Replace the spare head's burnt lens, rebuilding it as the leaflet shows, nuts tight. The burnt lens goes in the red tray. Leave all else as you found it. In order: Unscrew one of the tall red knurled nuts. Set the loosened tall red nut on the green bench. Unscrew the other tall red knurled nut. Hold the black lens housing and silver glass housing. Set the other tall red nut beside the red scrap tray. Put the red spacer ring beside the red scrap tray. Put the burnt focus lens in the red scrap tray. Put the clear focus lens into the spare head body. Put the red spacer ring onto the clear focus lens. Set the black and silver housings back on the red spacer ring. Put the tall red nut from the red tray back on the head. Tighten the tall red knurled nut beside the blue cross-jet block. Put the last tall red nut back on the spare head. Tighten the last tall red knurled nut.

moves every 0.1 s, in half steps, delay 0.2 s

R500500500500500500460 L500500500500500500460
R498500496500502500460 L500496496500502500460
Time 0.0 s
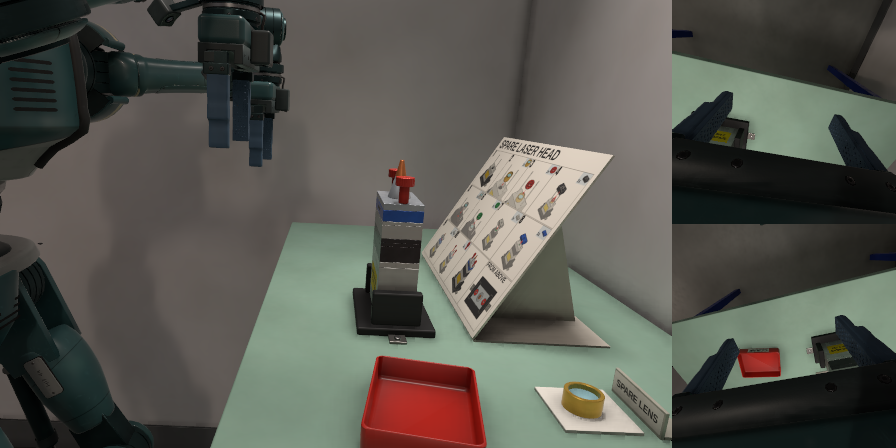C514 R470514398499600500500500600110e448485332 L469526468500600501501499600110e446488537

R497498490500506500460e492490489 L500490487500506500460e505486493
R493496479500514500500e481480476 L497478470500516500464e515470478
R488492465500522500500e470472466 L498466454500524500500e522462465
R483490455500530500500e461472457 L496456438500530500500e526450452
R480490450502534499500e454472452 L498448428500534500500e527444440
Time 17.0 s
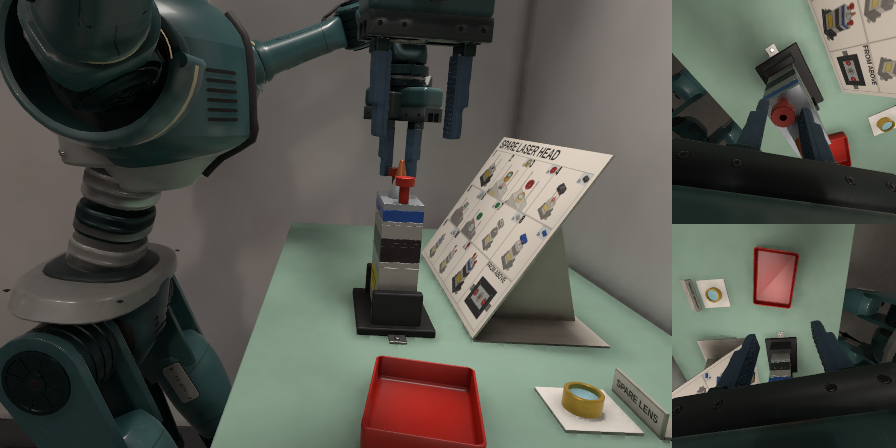C514 R518508370500600500401500483059e478470309 L525526443500600500565500424034e510461516

L500500500500616500500e506518503
L500500500500616500500
L500500500499616498500
L500502500499618498500
L500500500502616499500
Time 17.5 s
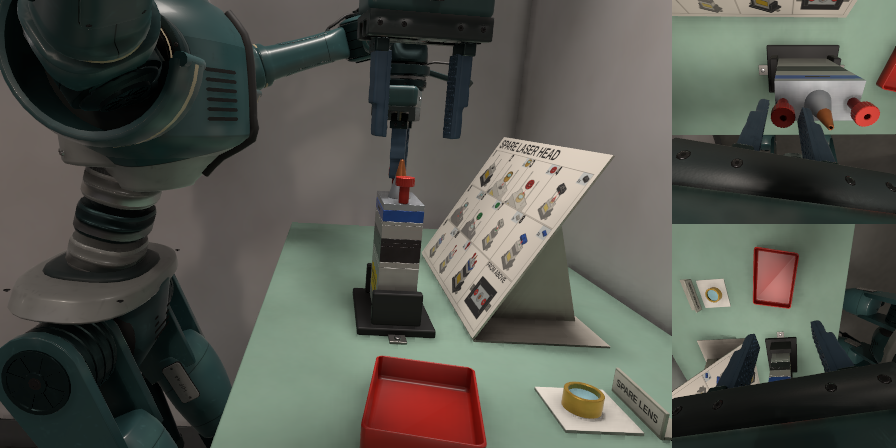C514 R518508370500600500401500483059e478470309 L525526443500600500467500405034e512467517

L500500500502616499500
L500500500500616500500e504516503
L500502500500616500500
L500500500500618500500
L500500500499618498500
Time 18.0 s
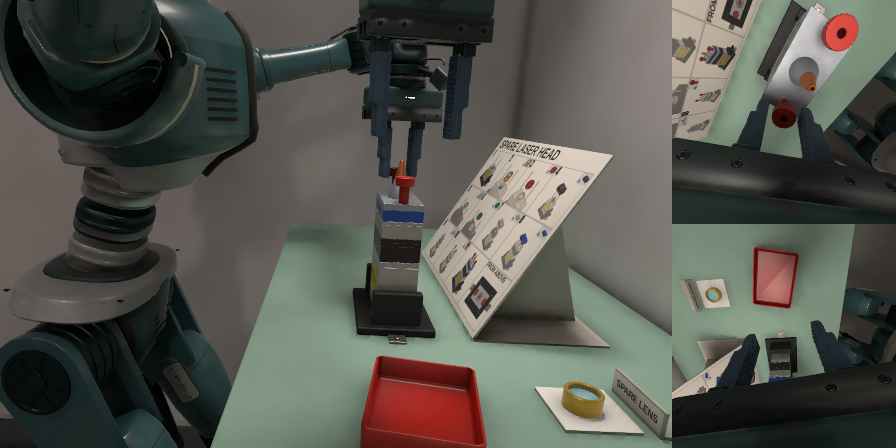C514 R518508370500600500401500483059e478470309 L525526443500600500402500481034e514472517

L500500500499616498500
L498500501502616499500e503512501
L500500500502618499500
L500500500502618499500
L500502500500616500500
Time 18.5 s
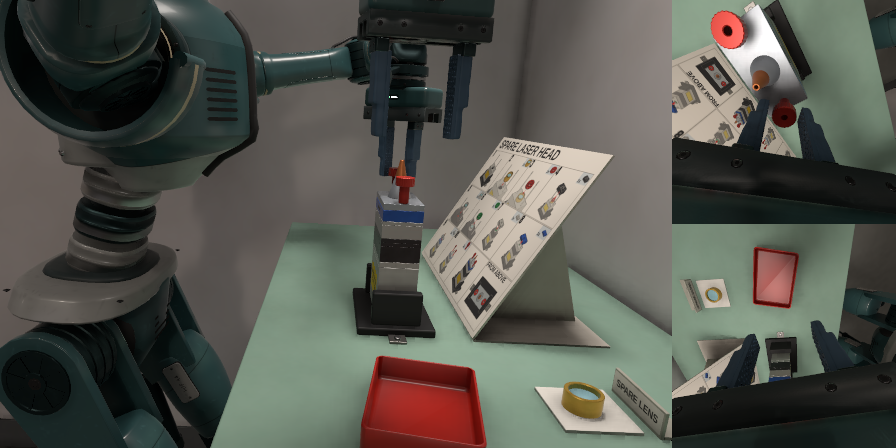C514 R518508370500600500401500483059e478470309 L525526443500600500434500576034e515477517

L500500500500616500500e502510499
Re497496499 L500500500500616500500
L500500500501616497500
L500500500501608497500
L500500500500570500500
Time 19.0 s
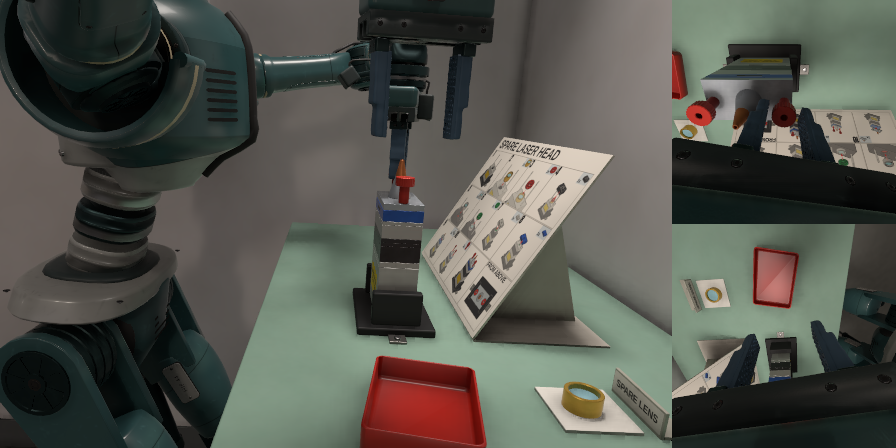C514 R518508370500600500401500483059e478470309 L525526443500600500533500594034e516480517

L500498500500528500500
hold
L500500500500500500500
L500500500500500500481
hold
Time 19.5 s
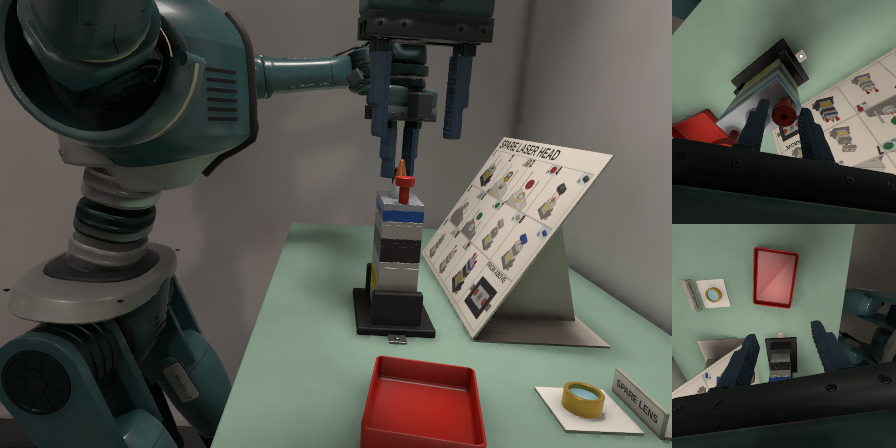C514 R518508370500600500401500483059e478469309 L525526443500600500576500565034e516482517

hold
hold
L500500500500492500500
L500500500500454500500
L500500500501410502500
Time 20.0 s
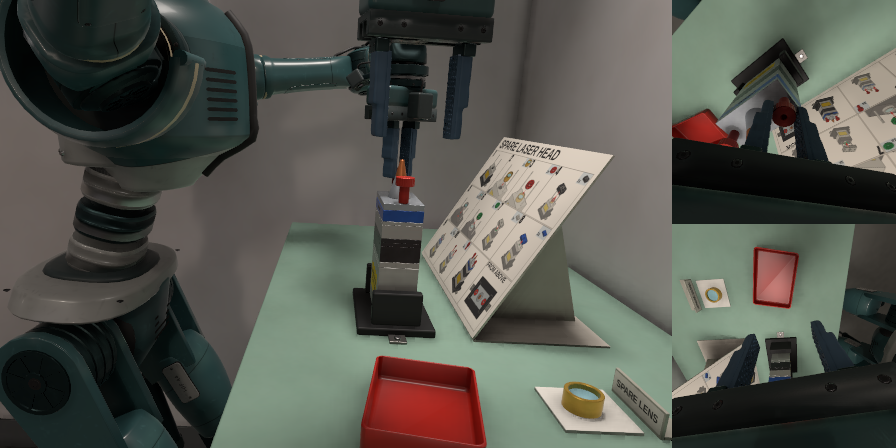C514 R518508370500600500401500483059e478469309 L525526443500600500576500565025e516482517

L500500500499388503500e496482502
L500500500498384501500
L499500498498384501500
L499500498498384501500
L499500498498384501500
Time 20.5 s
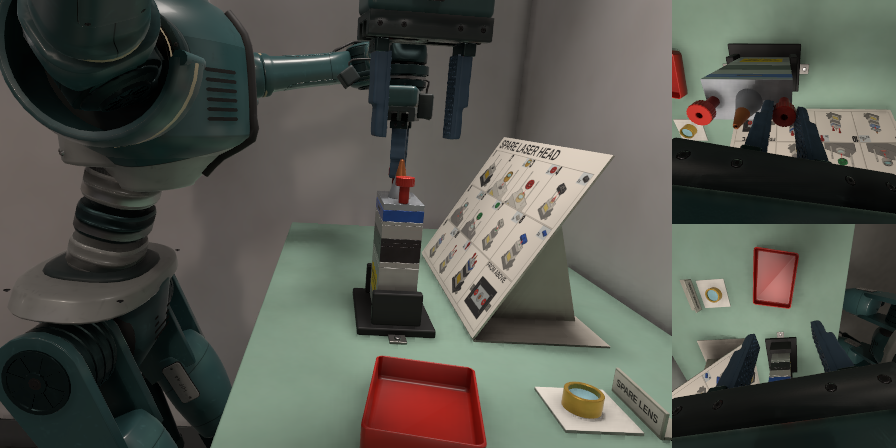C514 R518508370500600500401500483059e478469309 L525526443500600500513500599025e515479517

L499500498498384501500
L499500498498382501500e495480503
L499500498498382501500
L501500497498382501500
L501500497498384501500
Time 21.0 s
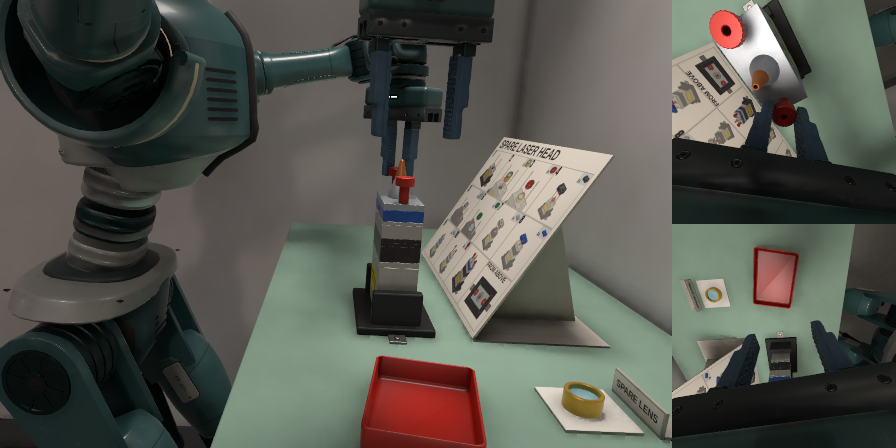C514 R518508370500600500401500483059e478469309 L525526443500600501421500561025e515475517

L501500497498384501500
L501500497498384501500e494478501
L501500497497384499500
L501500497498384501500
L501500497498382501500
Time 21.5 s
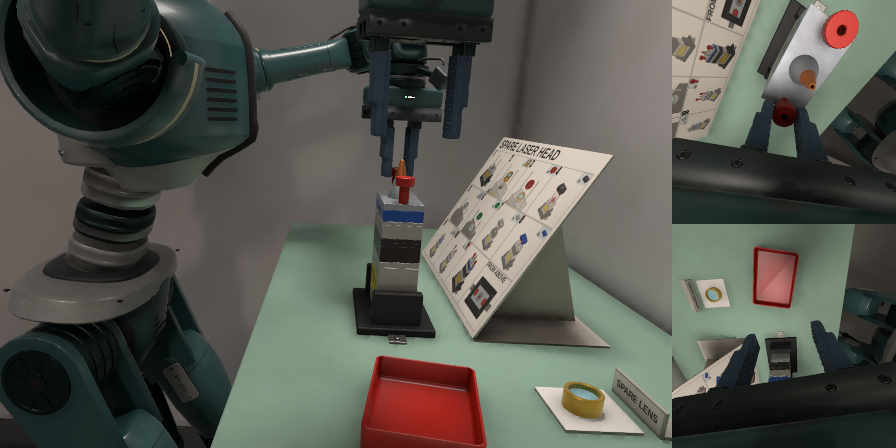C514 R518508370500600500401500483059e478469309 L524526443500600501408500461025e513471517

L501500497498382501500
L501500497498384501500e492476498
L501500497498384501500
L501500497498382501500
L502500499498382501500
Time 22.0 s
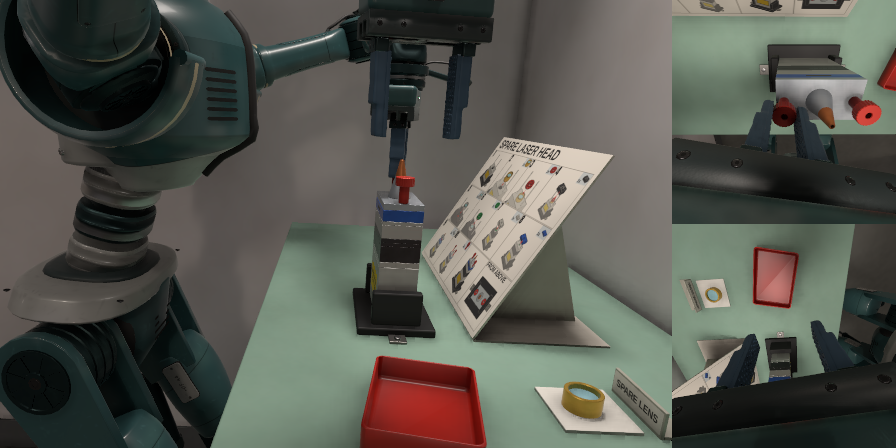C514 R518508370500600500401500483059e478469309 L524526443500600501487501401025e512465516

L502500499498384501500
L502500499497384499500
L502500499499382498500e487468493
L502500499500392500500
L502500499500430500500
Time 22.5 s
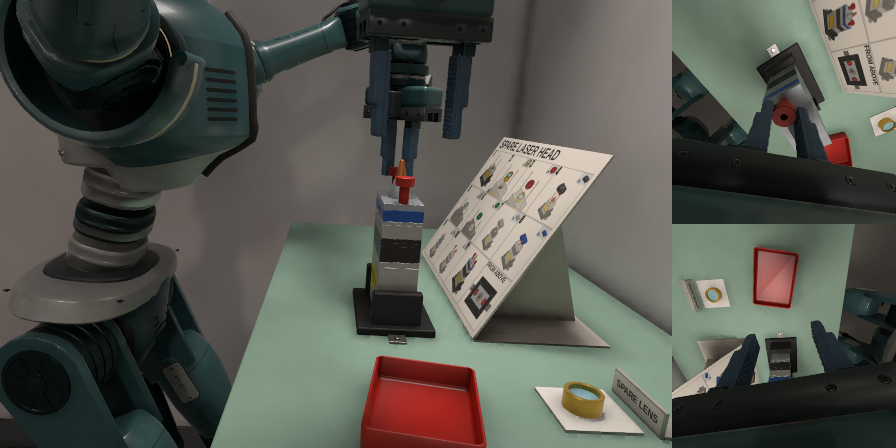C514 R518508370500600500401500483059e478469309 L524526443500600500580500440025e510460515

L502500499500472500500
hold
hold
L502500499500502500514
L502500499500500500509
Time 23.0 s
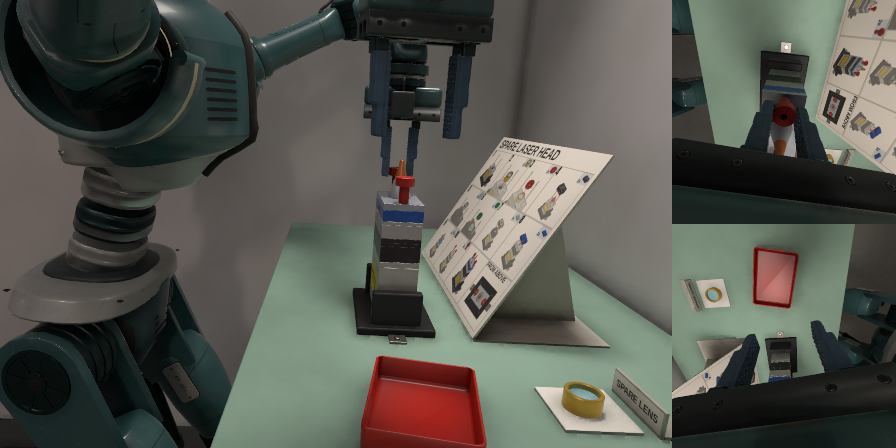C514 R518508370500600500401500483059e478469309 L525526443500600500599500488025e508456514

L500500500500500500500
hold
L500500500500508500500
L500500500500548500500
L500502500500590500500
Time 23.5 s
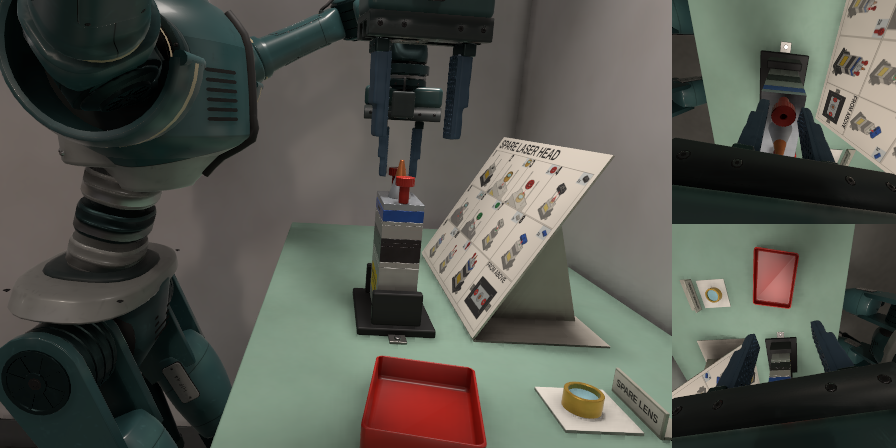C514 R518508370500600500401500483059e478469309 L525526443500600500599500488034e508456514

L500502500500612500500
L500500500499616498500
L500500500501616497500
L498500501502616499500e506518503
L500500500502616499500
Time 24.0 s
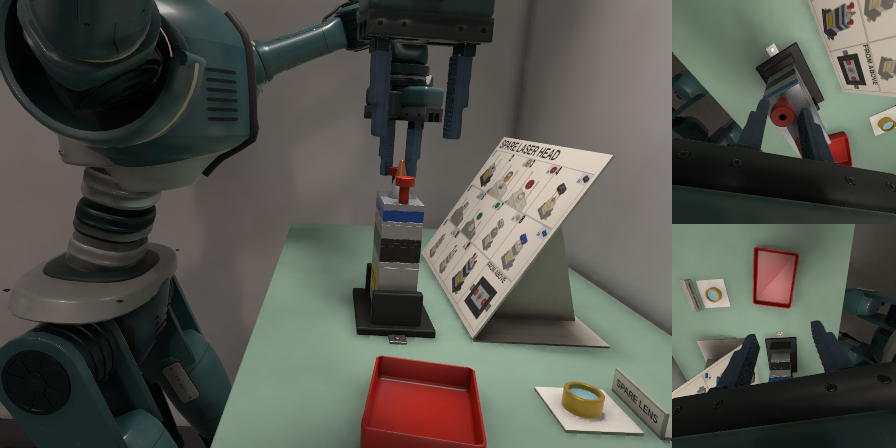C514 R518508370500600500401500483059e478469309 L525526443500600500565500424034e510461516

L500500500500616500500
L500502500500616500500
L500500500500616500500
L500500500499616498500
L500500500501618497500e504514503
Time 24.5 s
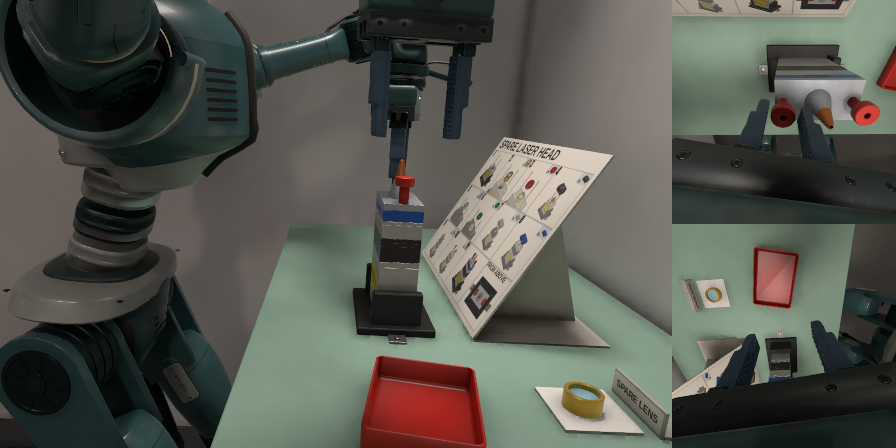C514 R518508370500600500401500483059e478469309 L525526443500600500467500406034e512467517

L500500500502618499500
L500500500502616499500
L500500500500616500500
L500500500500616500500
L500500500500616500500
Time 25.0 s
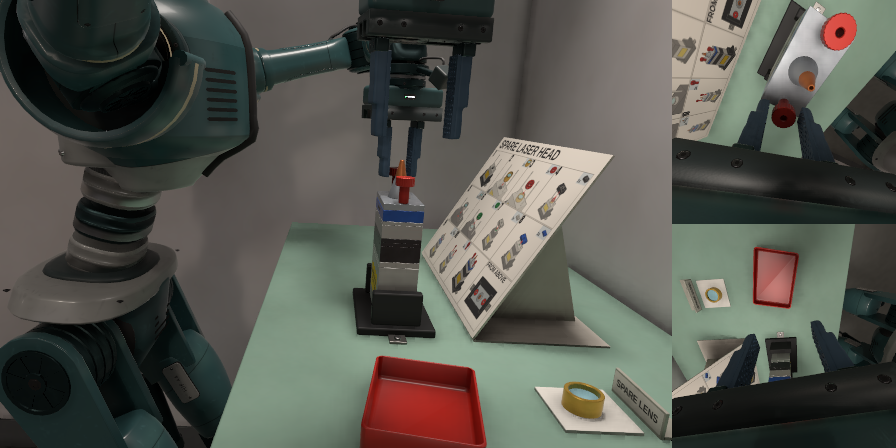C514 R518508370500600500401500483059e478469309 L525526443500600500402500482034e514472517

L500500500500616500500e503512501
L500502500502616499500
L500500500501616497500
L500500500500616500500
L501500502500618500500
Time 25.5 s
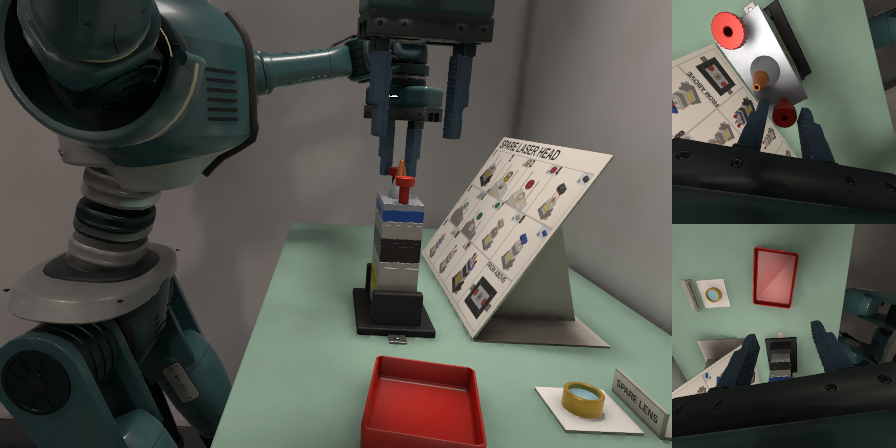C514 R518508370500600500401500483059e478469309 L525526443500600500435500576034e515476517

L500500500500618500500
L498502501502616499500e502508499
L499500498501616497500
L500500500499610498500
L500500500500570500500
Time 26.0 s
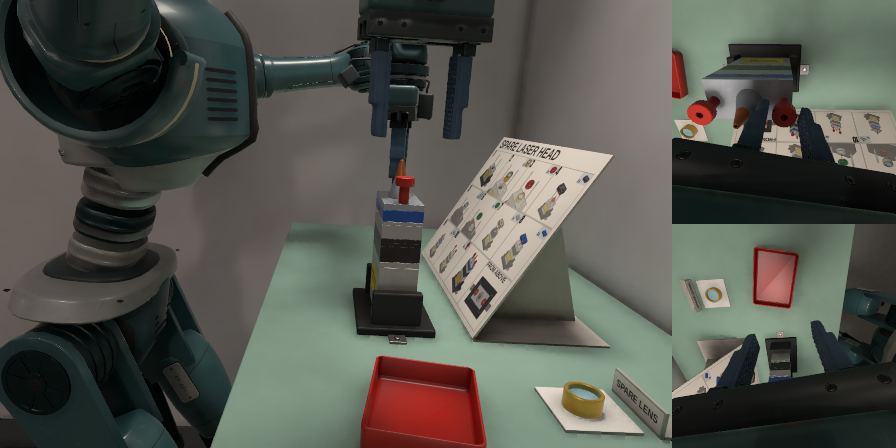C514 R518508370500600500401500483059e478469309 L525526443500600500532500595034e516481517

hold
L500498500500504500500
L500498500
L500498500500500500481
hold
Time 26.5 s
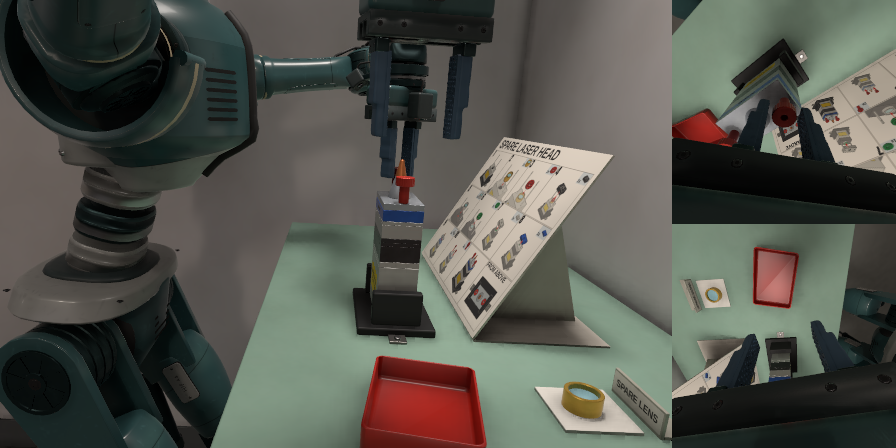C514 R518508370500600500401500483059e478469309 L525526443500600500575500566034e516482517

hold
hold
hold
hold
L500500500500476500500
L500500500500430500500
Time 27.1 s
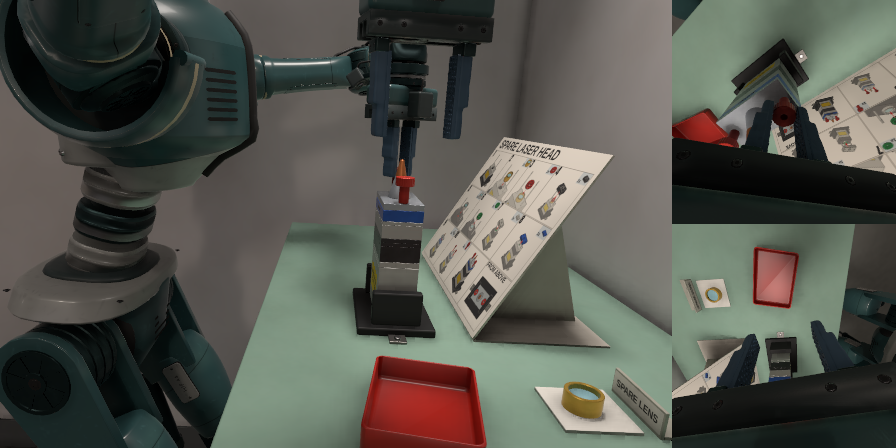C514 R518508370500600500401500483059e478469309 L525526443500600500576500566024e516482517

L500500500500396500500
L500500500501384502500e496480502
L500500500499384503500
L499500498498384501500
L499500498500384500500
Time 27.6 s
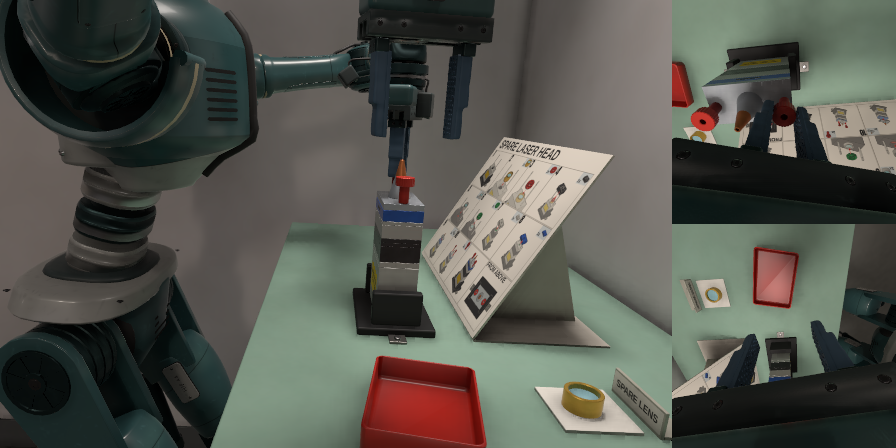C514 R518508370500600500401500483059e478469309 L525526443500600500522500597024e516480517

L499500498498384501500
L499500498498384501500
L499500498498382501500e496480500
L501500497498382501500
L501500497498382501500
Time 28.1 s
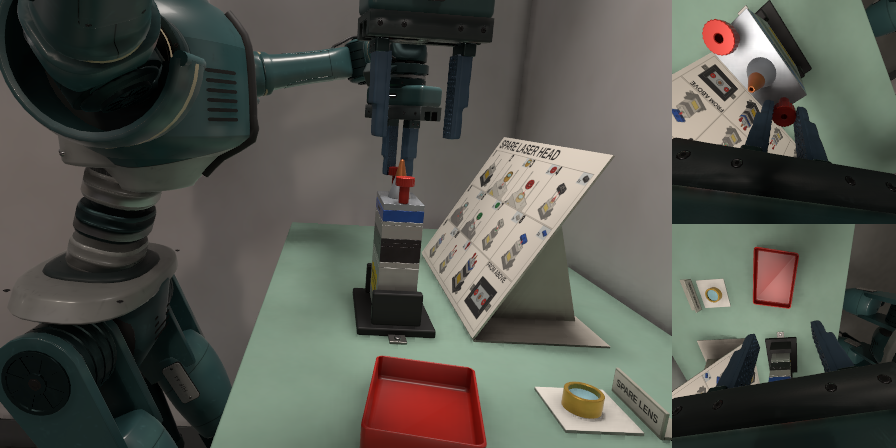C514 R518508370500600500401500483059e478469309 L525526443500600500427500569024e515476517

L501502497498384501500
L501502497498384501500
L501502497498382501500e495480498
L501502497498382501500
L501502497498384501500
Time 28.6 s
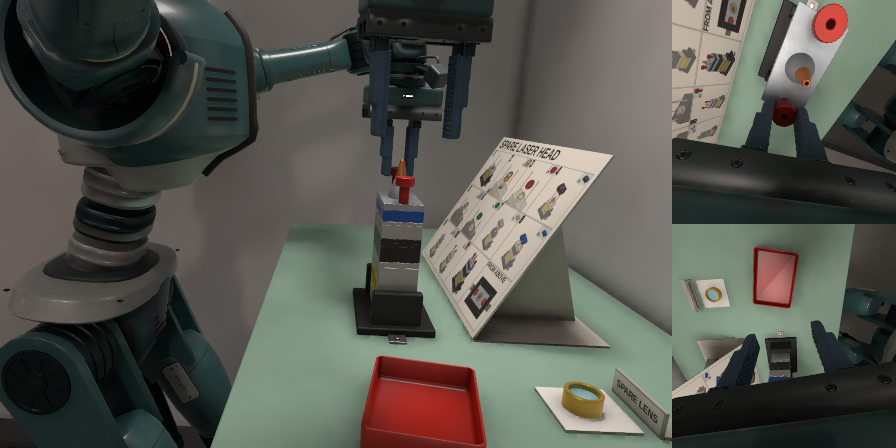C514 R518508370500600500401500483059e478469309 L525526443500600500404500471024e514472517

L501502497498384501500e494478497
L501502497498382501500
L501502497498384501500
L501502497498384501500
L501502497498384501500
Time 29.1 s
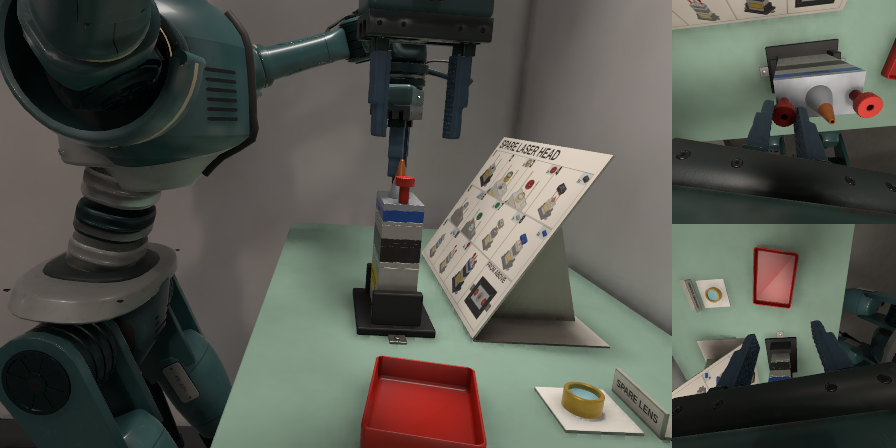C514 R518508370500600500401500483059e478469309 L524526443500600500477501403024e512466517

L501502497498384501500e491474496
L501502497498384501500
L501502497498384501500
L501502497498384501500
L501502497498408501500
